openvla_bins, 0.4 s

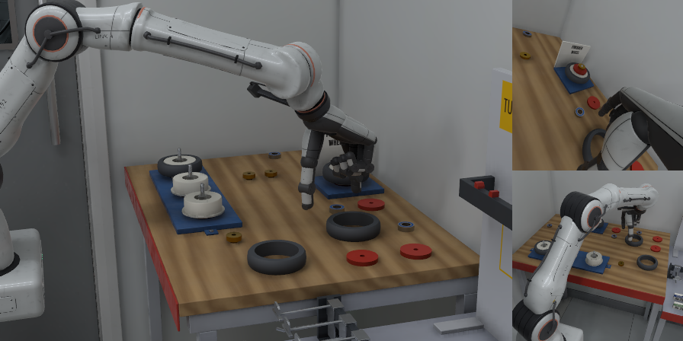R 149 40 1594, 1 95 30, 75 -20 63, 78, tips 21 -1 177, 21 134 178, 9 61 105, -14 57 94, -30 56 84. Base. Camera 590, -2 -95 -30

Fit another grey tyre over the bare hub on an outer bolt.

155 145 106 128 128 128 145 128 128 128 128 128 128 128 128 128 128 128 128 128 128 128 128 128 128
